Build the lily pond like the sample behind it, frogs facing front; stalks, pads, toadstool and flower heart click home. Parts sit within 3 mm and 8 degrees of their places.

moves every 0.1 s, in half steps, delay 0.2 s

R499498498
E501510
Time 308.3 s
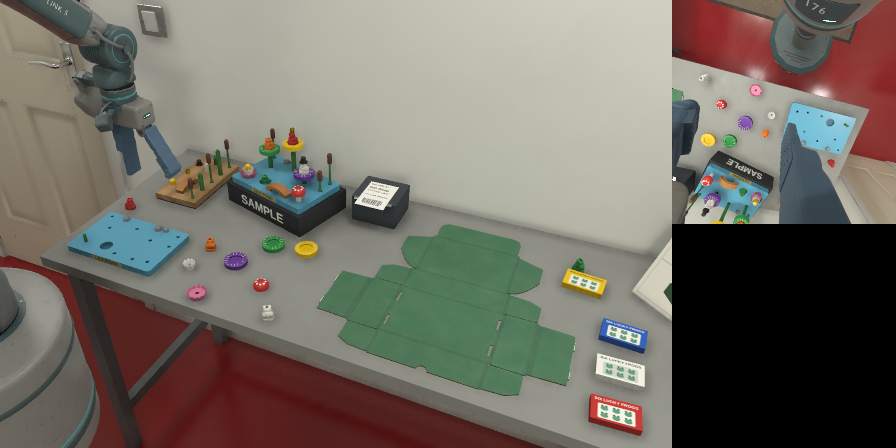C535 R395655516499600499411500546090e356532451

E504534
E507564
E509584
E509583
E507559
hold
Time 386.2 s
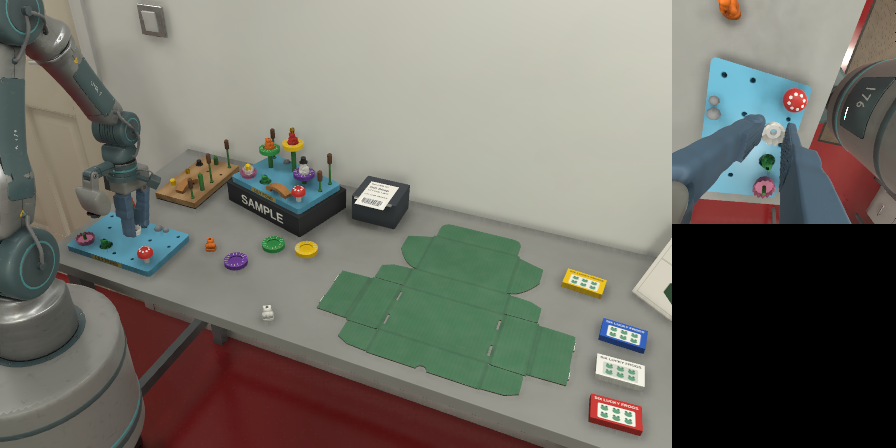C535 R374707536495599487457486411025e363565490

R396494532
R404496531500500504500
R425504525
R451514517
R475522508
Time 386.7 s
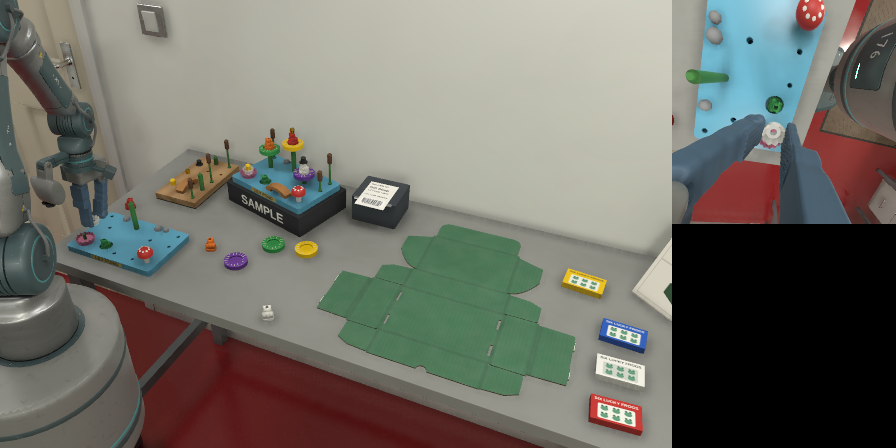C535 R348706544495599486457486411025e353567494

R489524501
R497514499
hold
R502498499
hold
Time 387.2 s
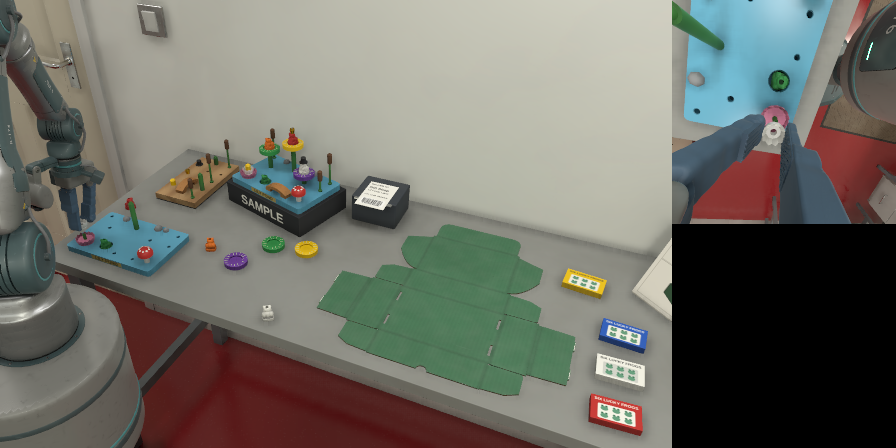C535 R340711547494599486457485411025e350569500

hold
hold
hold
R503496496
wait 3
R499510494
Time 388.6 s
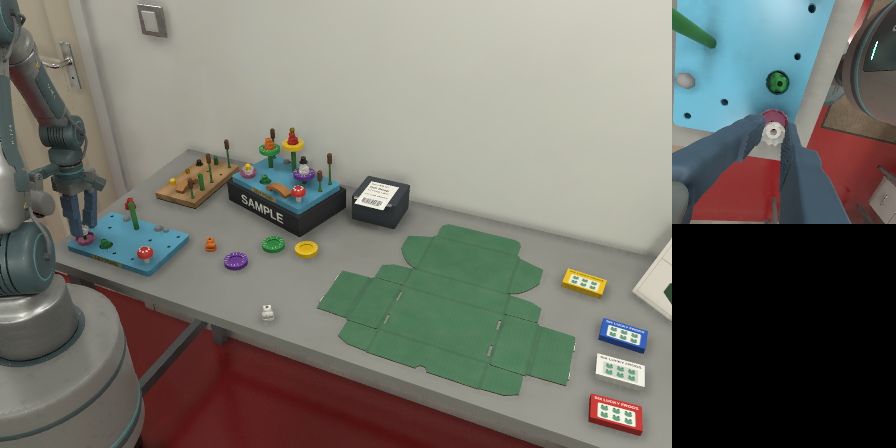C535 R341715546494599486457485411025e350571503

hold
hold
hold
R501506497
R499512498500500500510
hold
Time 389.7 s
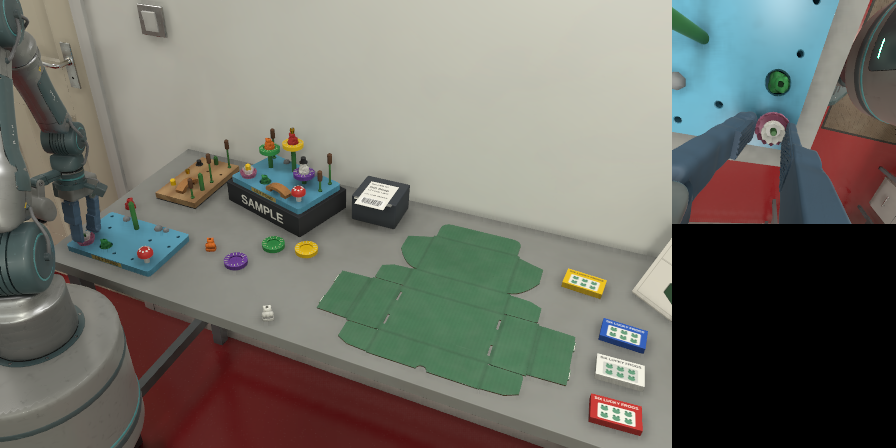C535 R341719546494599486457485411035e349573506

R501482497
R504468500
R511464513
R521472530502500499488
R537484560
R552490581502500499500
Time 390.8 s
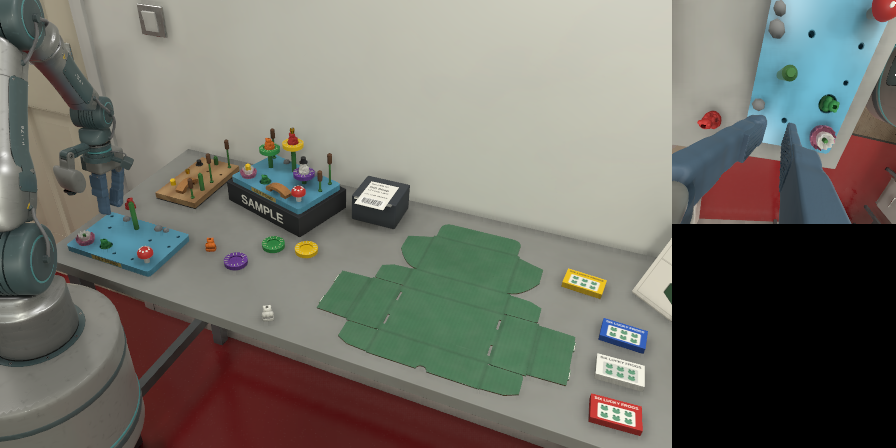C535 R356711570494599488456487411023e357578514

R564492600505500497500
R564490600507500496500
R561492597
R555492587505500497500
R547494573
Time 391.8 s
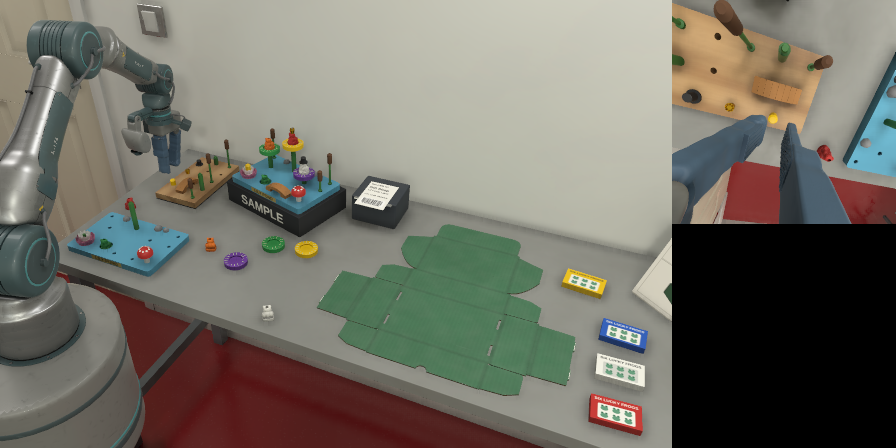C535 R381709611497600493456492410023e368597533

R501496497
R501498497
R501512497
R503530496
R503544496
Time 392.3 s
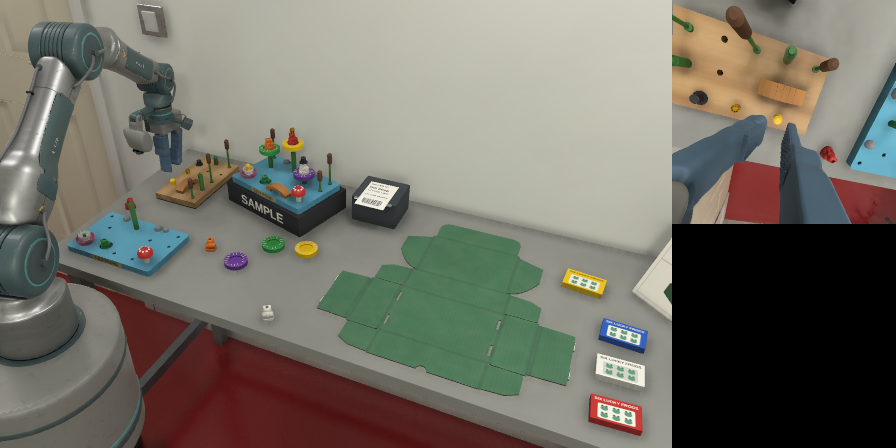C535 R381709612497600494456493410023e368597533

R503544496
R500536496
R500524496
R502512499
R503502501
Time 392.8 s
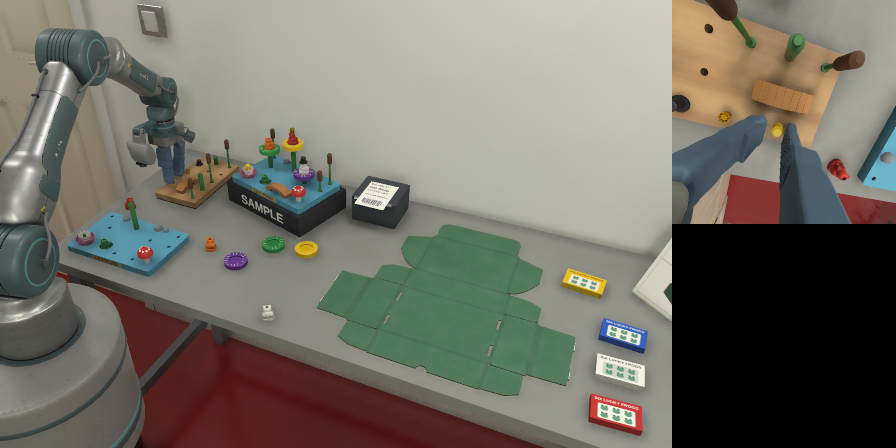C535 R381719611497600494456493410023e369602536

hold
hold
R501498497500500500486
hold
hold
hold
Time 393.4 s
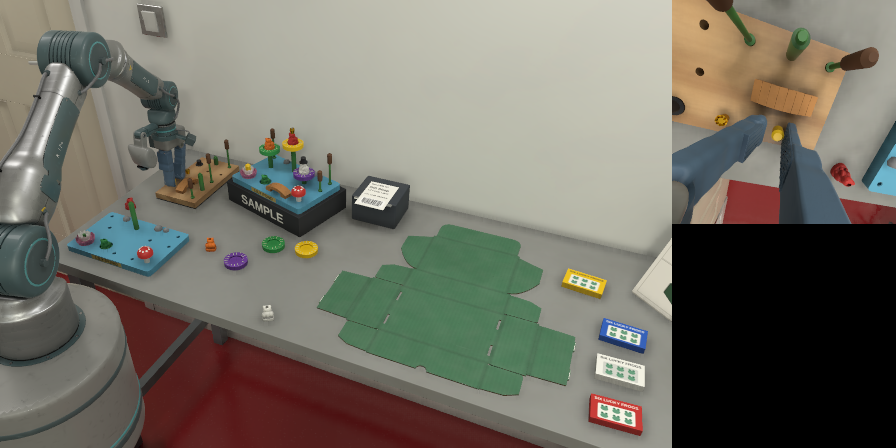C535 R382721612497600494456493410023e369603537

hold
hold
R499494498
R501484497
R501470497
R501458497
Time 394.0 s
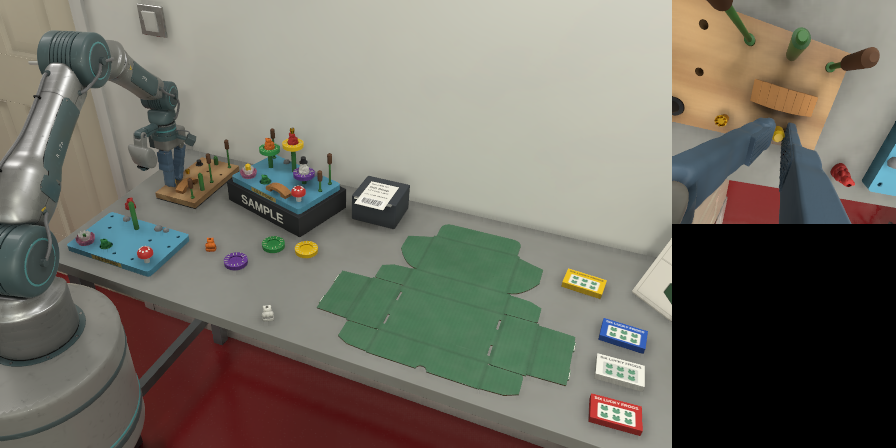C535 R381721612497600493456493410013e369602537

R501454497
R501466497
R501484497
hold
hold
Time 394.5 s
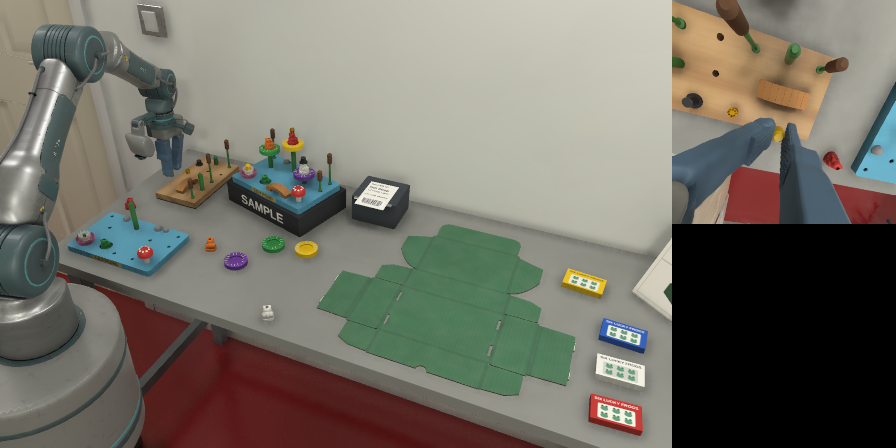C535 R382712612497600494456493410013e369599534

R492496484
R480494468
R467492445
R457492430
R448490416498500501500
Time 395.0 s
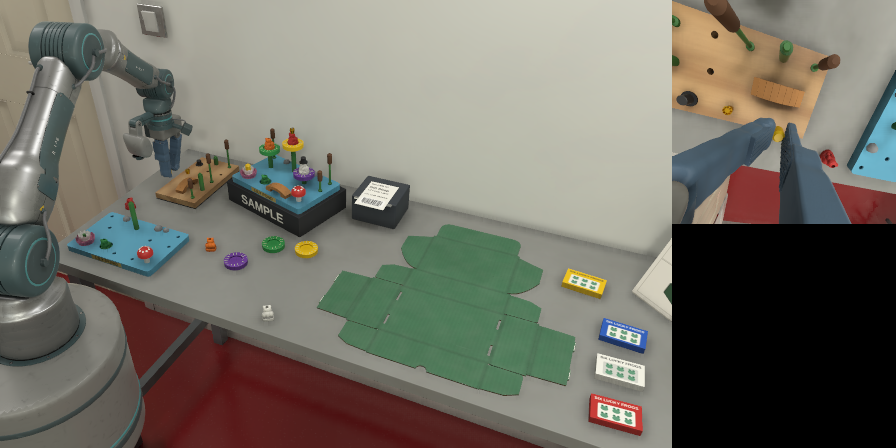C535 R380712609497600494456493410013e368596533

R442490408496500502500
R438490403
R439490401496500502500
R438488399496500502500
R439488401
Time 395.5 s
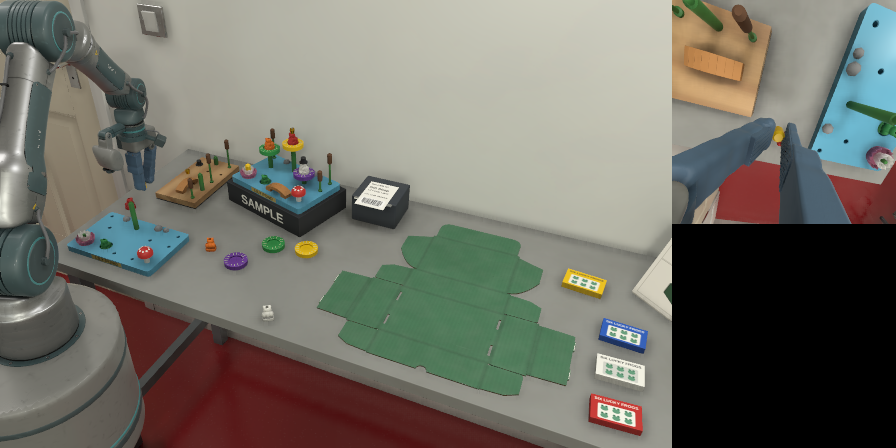C535 R367710588497600493456492410013e361583521

R437488402496500502500
R437490402495500504500
R440490404
R446492411496500502500
R457500430496500502500
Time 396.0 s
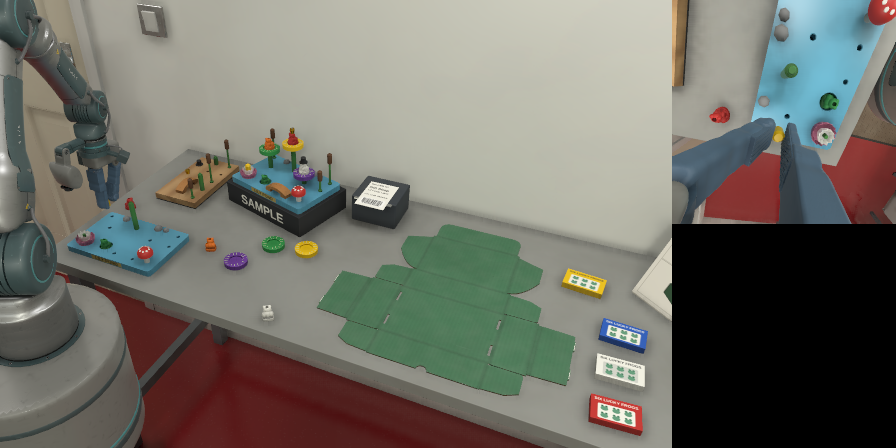C535 R350708564496600491456490410013e353572505

R470510452
R483520475
R494524487
R498516496
R501504497
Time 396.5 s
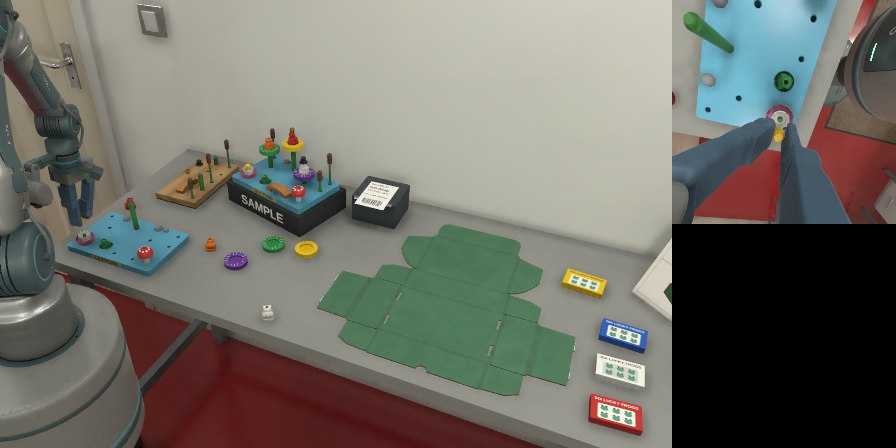C535 R341710548495599489457488411013e349569498

hold
hold
R505508496
R509516491
R507518492
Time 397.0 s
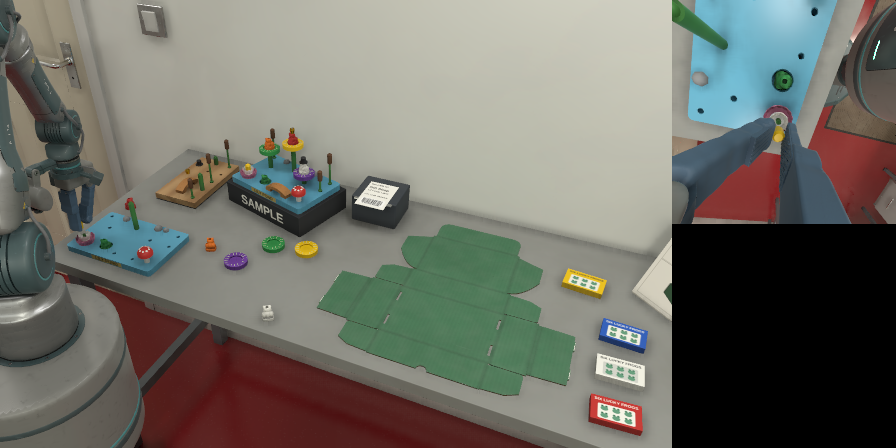C535 R340712548495599489457488411013e349569500

R505512496
R501510497
R501508497
R501504497
hold
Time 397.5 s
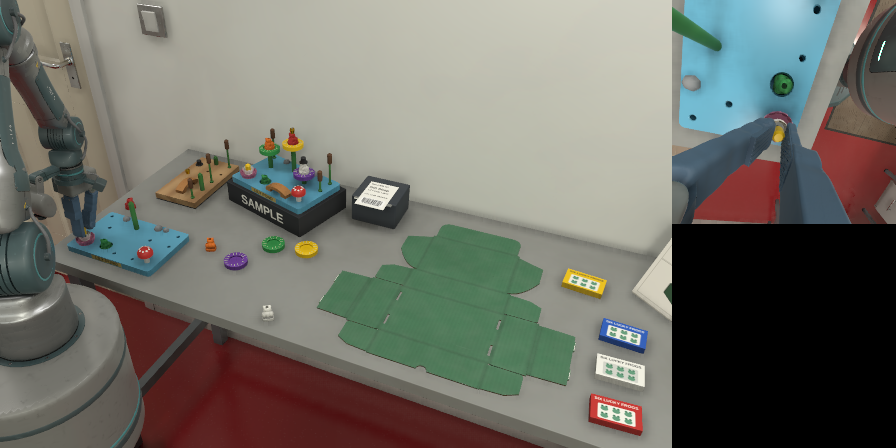C535 R342716547495599489457488411013e349571503

hold
hold
R501498497500500500510
R501498497500500500508
hold
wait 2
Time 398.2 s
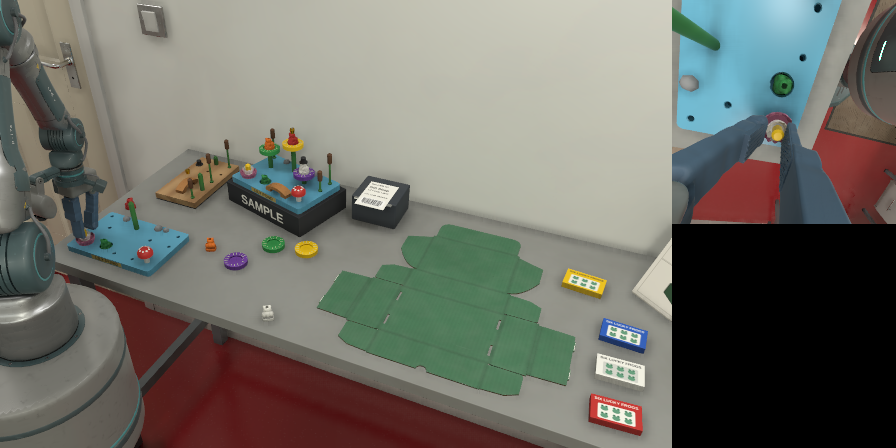C535 R342716547495599489457488411023e349571503

hold
R500494496
R500480496
R501464497
R503454501504500498500
R505456506509500496500
R508476512513500494500
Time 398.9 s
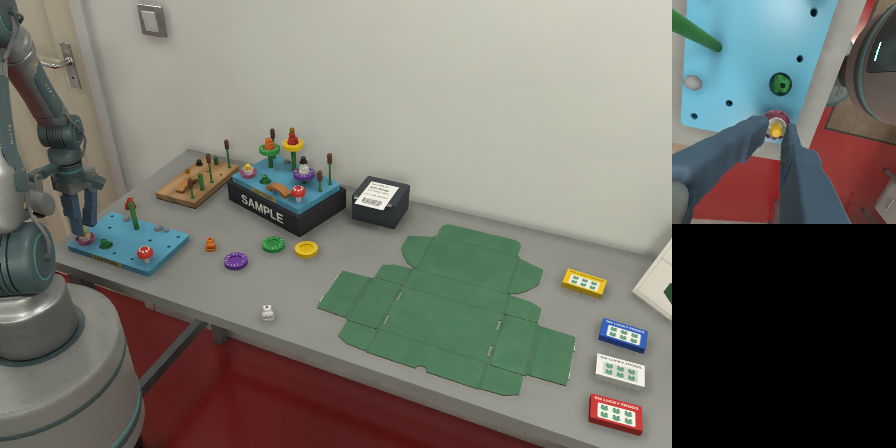C535 R341713547495599489457488411021e350570500

R508500516514500493500
R506518513511500495500
R503524505
R502522499502500499500
R502518499
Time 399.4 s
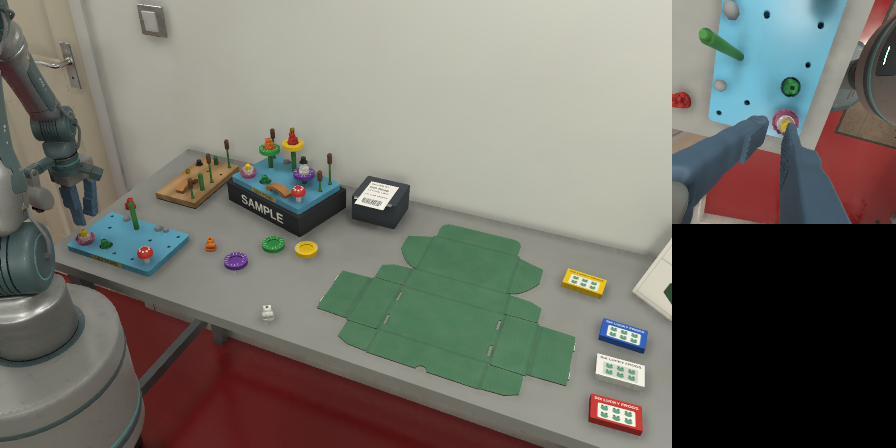C535 R343710550500600498456498410021e349567496

R501514497
R501516497
R501520497
R501526497
hold
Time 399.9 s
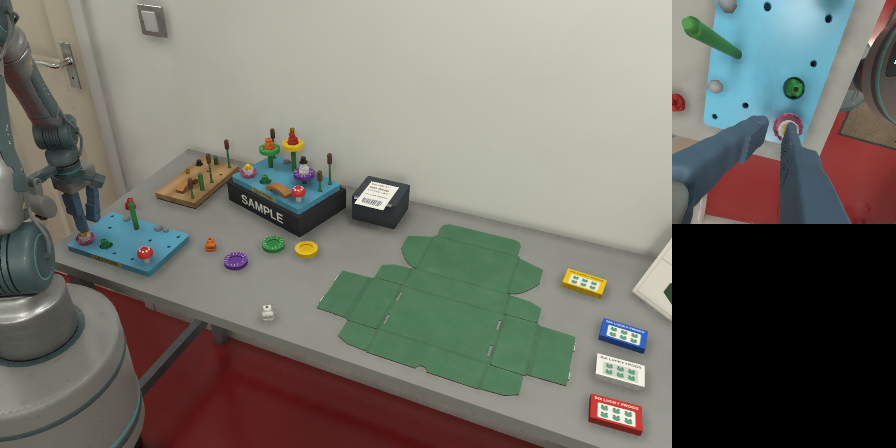C535 R343714550500600499456499410021e349569499

R501526497
hold
hold
R501510497
R501494497
R509482505502506499500
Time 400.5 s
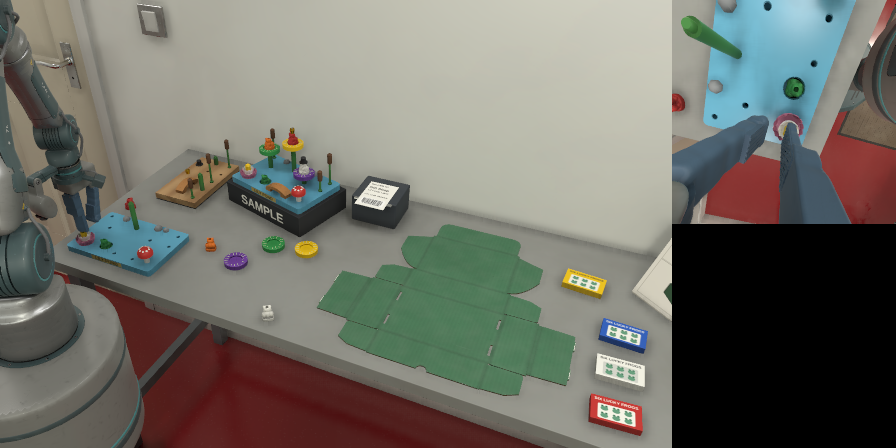C535 R343714550500600499456499410021e349569500

R520474515502512499503
R537476529502522499500
R549482544500532500500
R557486553500536500500
R559486554500538500500
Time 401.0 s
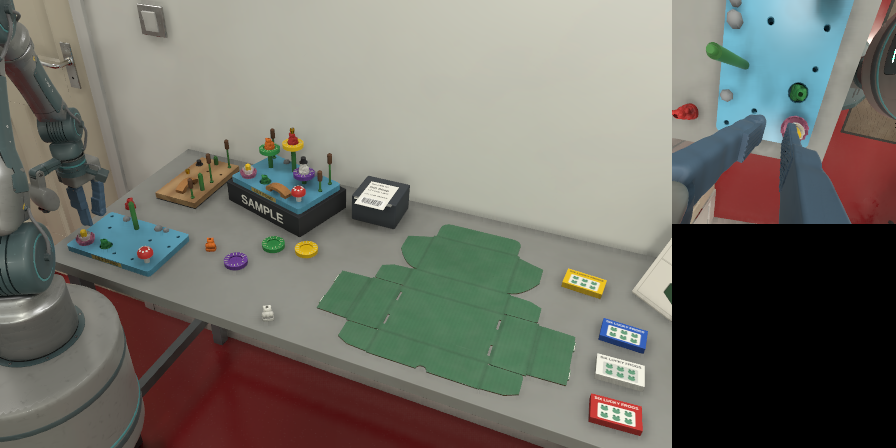C535 R347710554500600499449500414024e351568498

R562486553502538499500
R562486554501538499500
R562486554501538499500
R560486556501538498500
R560486554501540498500
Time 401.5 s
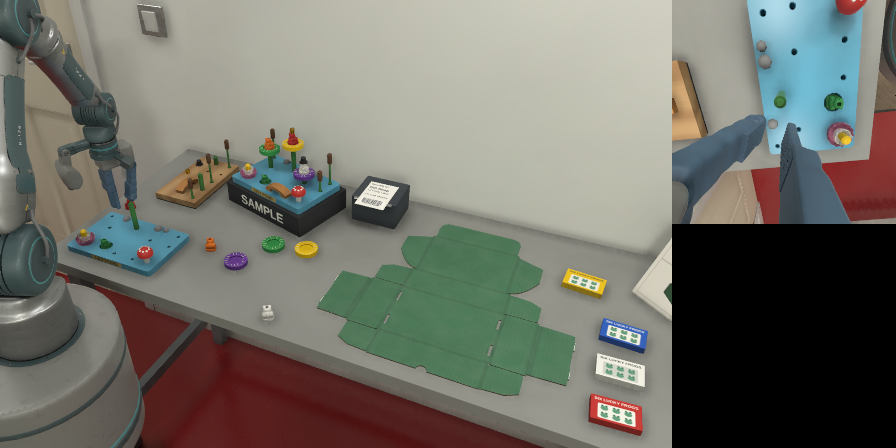C535 R362708568500600499424499435024e357572505

R560486555500538500500
R561484556502538501500
R561486554503538499500
R559486554503538499500
R559486553501538498500
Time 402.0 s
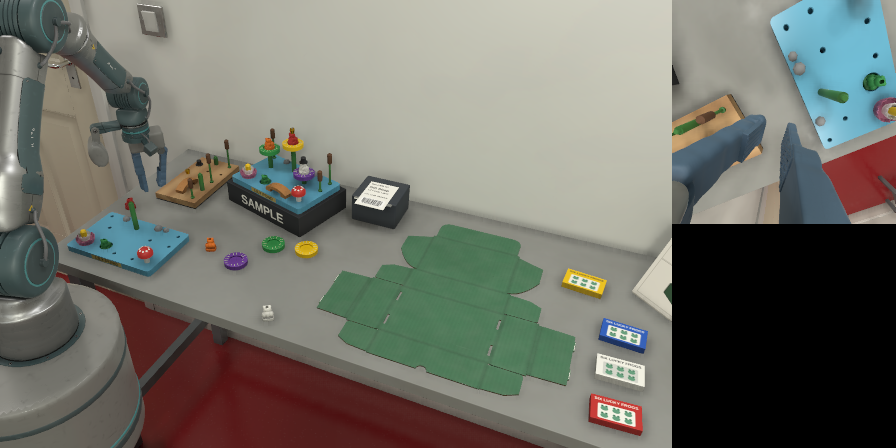C535 R377705583499600499406499465024e364577512

R560486554500538500500
R561486554500538500500
R558486553502536498500
R551486547502534498500
R540490536502526500500
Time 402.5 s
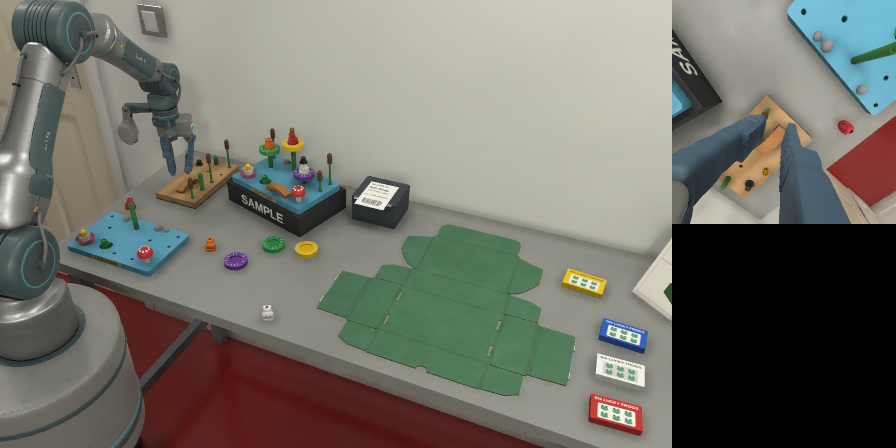C535 R394701599499600499400499502024e373586522

R529492525502518500500
R514494512
R505496503
R500498498500500500500
hold
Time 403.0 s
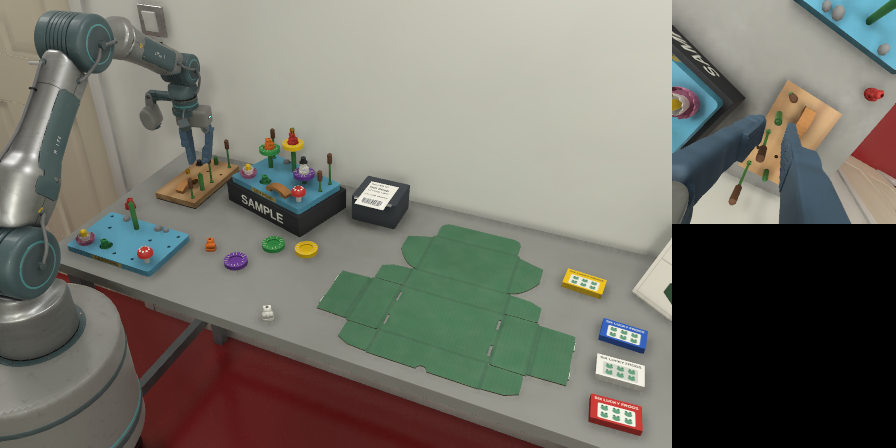C535 R402700606500600499402500519024e376590525

hold
hold
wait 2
R499496496
hold
hold
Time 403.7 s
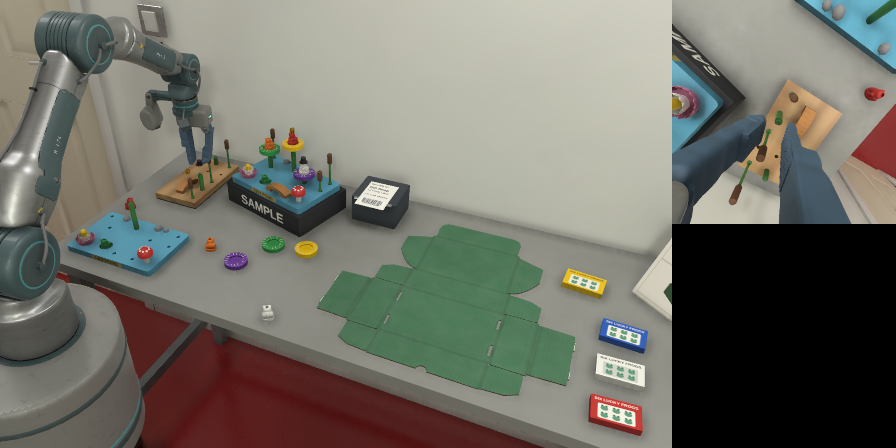C535 R402700606500600499402500519024e376591525

hold
R500518500
R502540502
R502560502
R502564500
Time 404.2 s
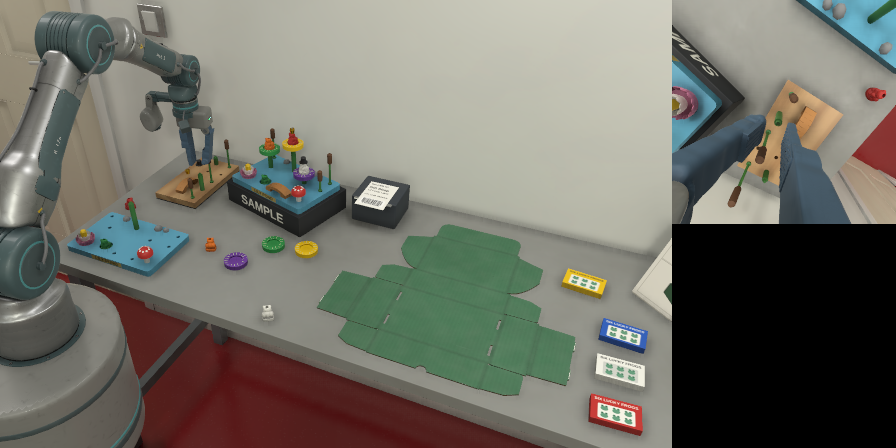C535 R401702606500600499402500519024e376591526

R500552498
R499534496
R502514498
R504504497
hold
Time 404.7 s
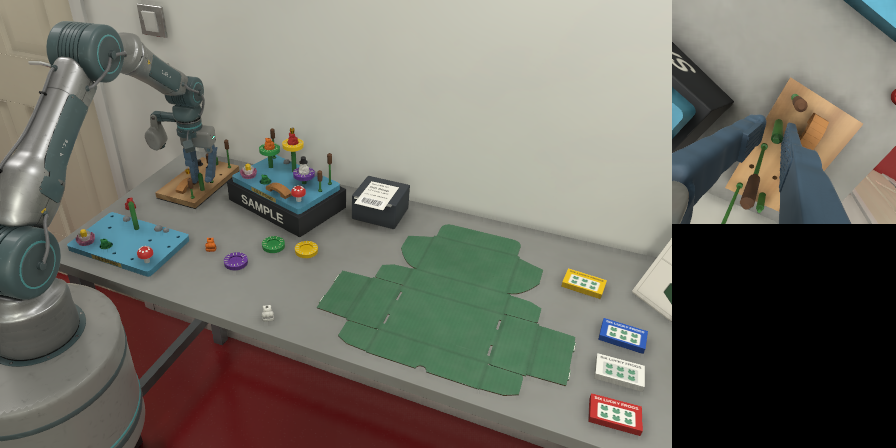C535 R402715606500600499402500519024e378597530

hold
R500498498500500500476
hold
hold
hold
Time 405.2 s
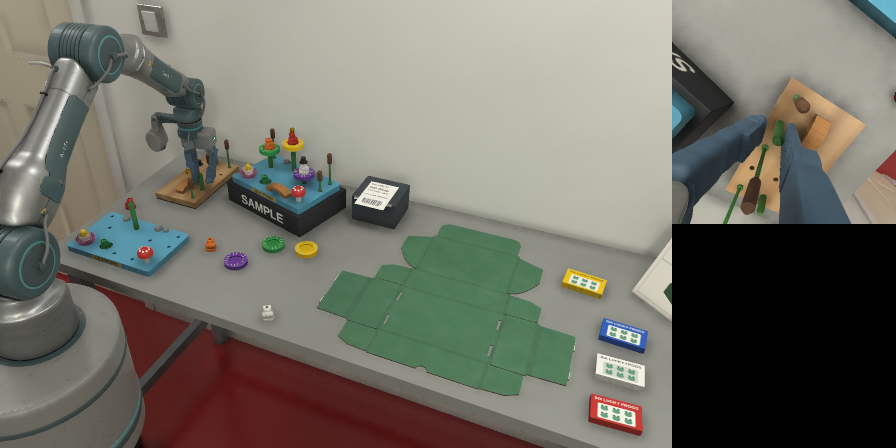C535 R402716606500600499402500519016e378597531

hold
hold
R501490496
R501476496
R500462498
R500450498
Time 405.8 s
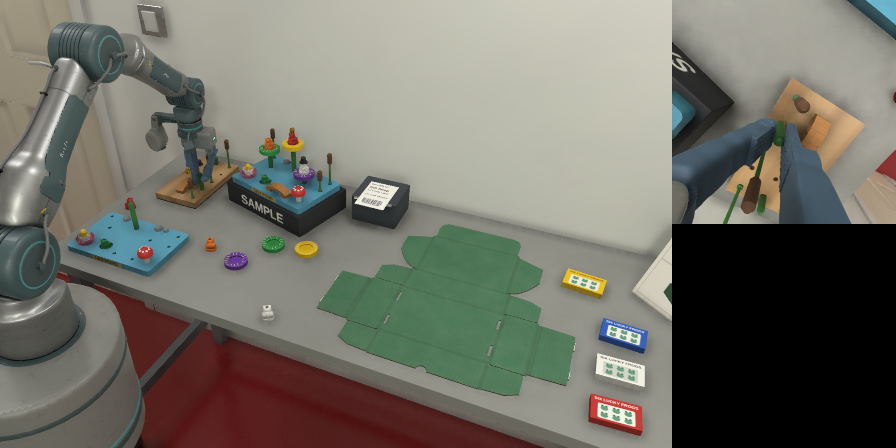C535 R402715606500600499402500519011e378597531

R500456498
R500474498
hold
hold
hold
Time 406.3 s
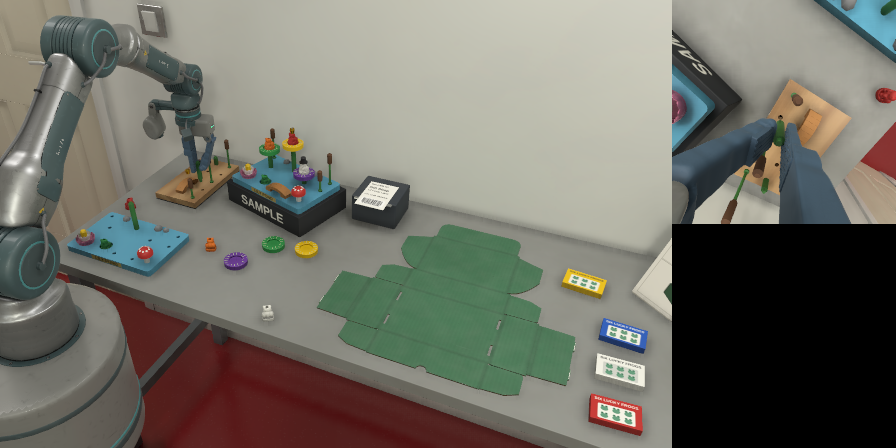C535 R402707606500600499402500519011e377593528

R495482493502504500500
R489464486502506500500
R480444480500508500500
R472440475498512500500
R460454468500518500500
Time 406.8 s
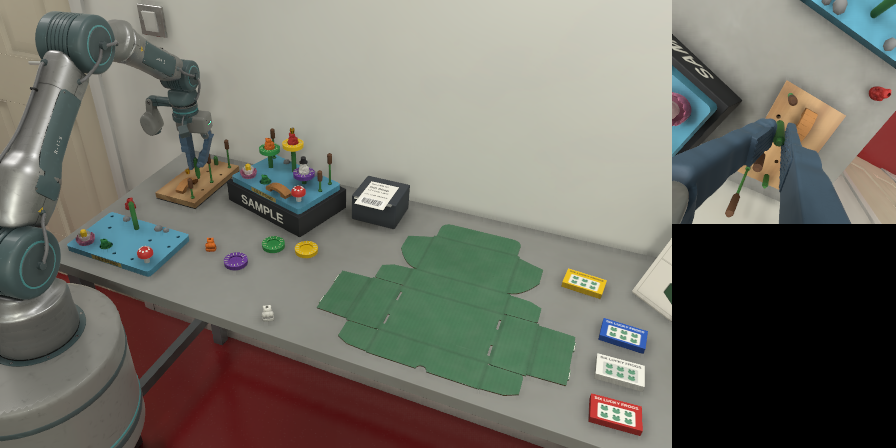C535 R401702605500600500402500522011e376591526

R450478457500522502500
R434500445501528502500
R419512435499534503500
R411518428501538502500
R409518426501540502500
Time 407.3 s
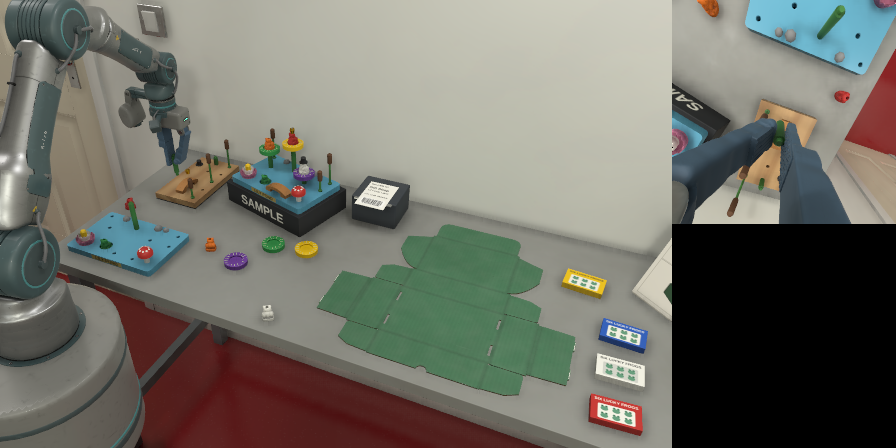C535 R388696595499600500408499540011e370581517

R412518426501540502500
R412518426499538503500
R412518429501538504500
R416520433501536504500
R430524443500530503500
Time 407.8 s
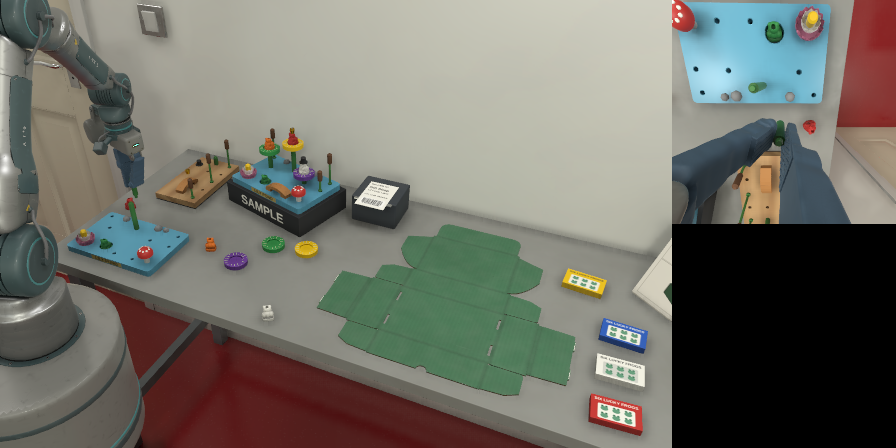C535 R365701577499600501428499569011e360573506

R448528456499524502500
R471530475499514502500
R489528487
R499516494502502501500
R499504497
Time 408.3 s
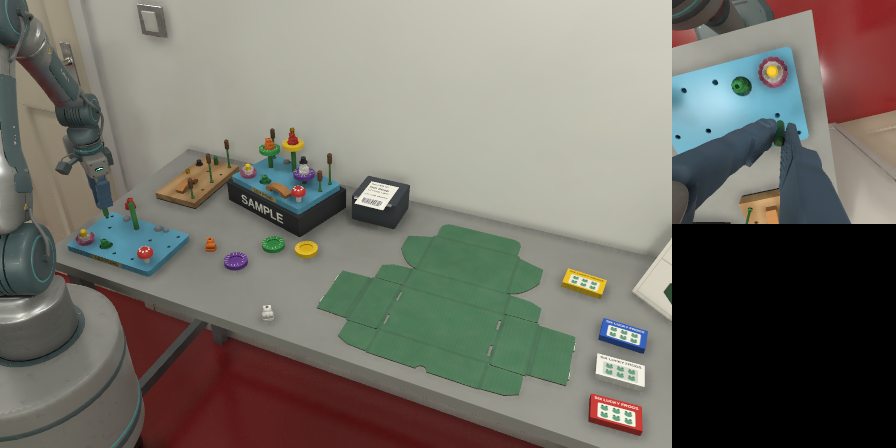C535 R351708566499600502444498583011e353570502

hold
hold
hold
hold
hold
R502498497
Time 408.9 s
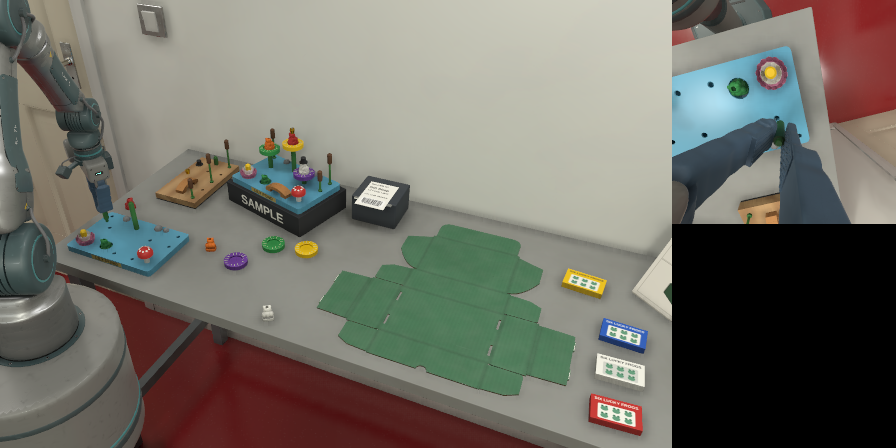C535 R351710566498600502444497583011e353571504

hold
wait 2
R503506495
R507514493
R506518494
R502514497
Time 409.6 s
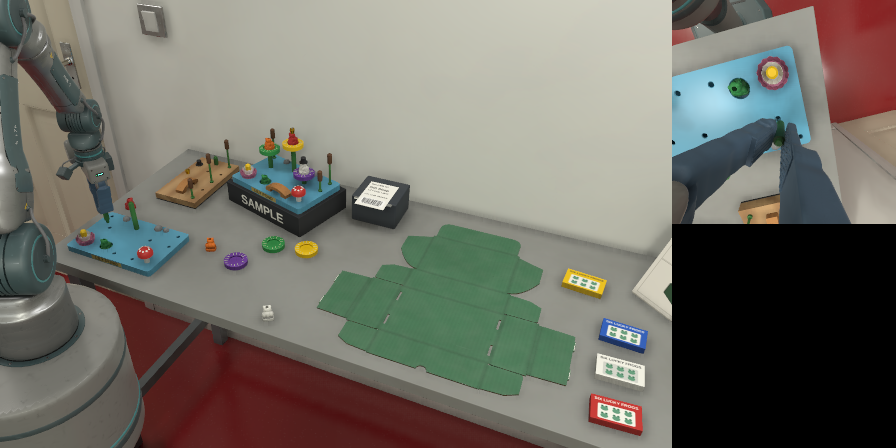C535 R351711565498600502444497583011e353571504

R499512497
R499510497
R501508498
R501510498
R501510498
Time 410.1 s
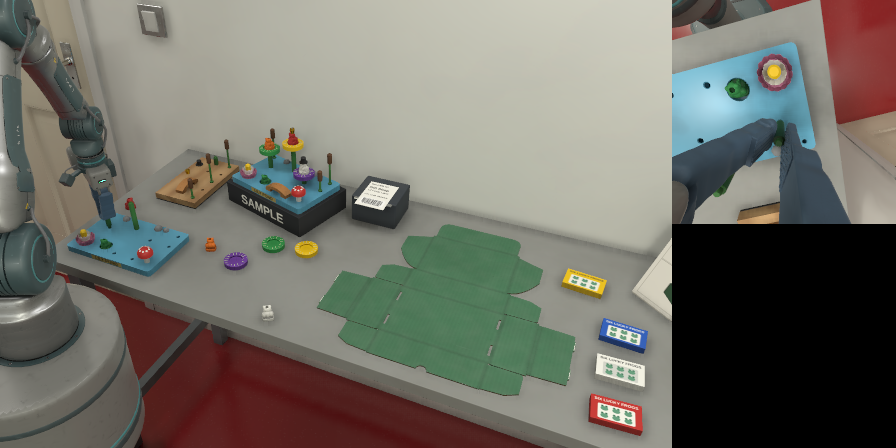C535 R352715565498600502444498583011e353573507

R501512498
R501516498
R501520498
R501522498
R500520500
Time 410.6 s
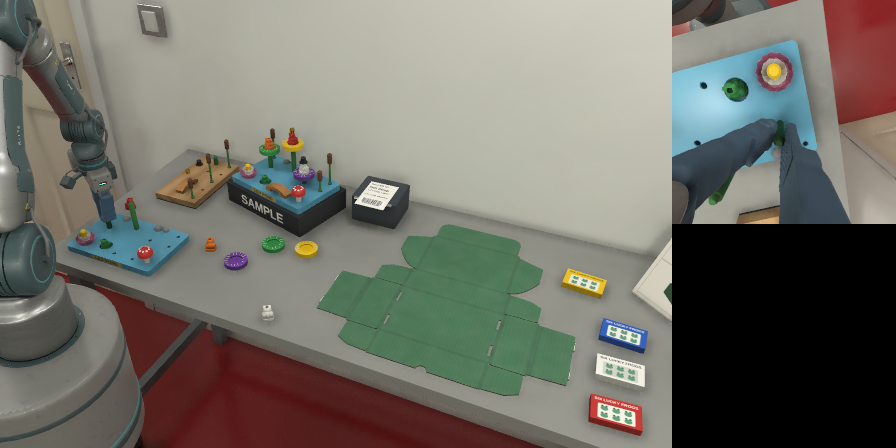C535 R352716565498600502444498583011e353574508

R501506498
R501494498
R501490498
hold
R499490497
hold
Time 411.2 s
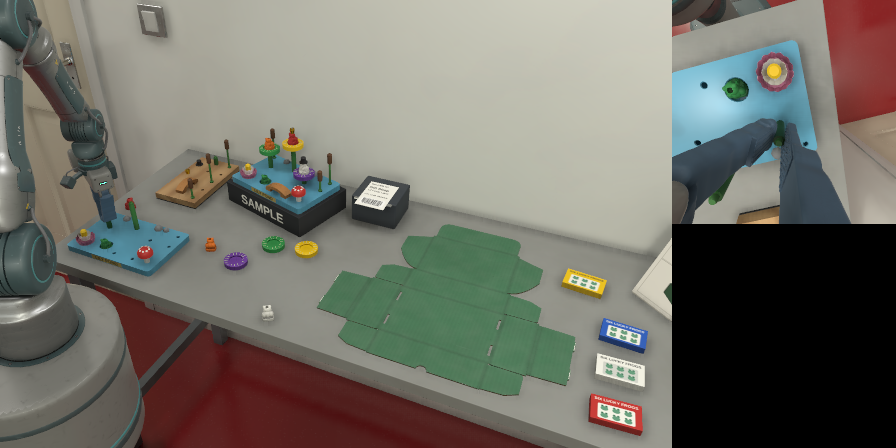C535 R352716565499600502444498583011e353574508

hold
R499496497
R499498497500500500511
hold
R501496498
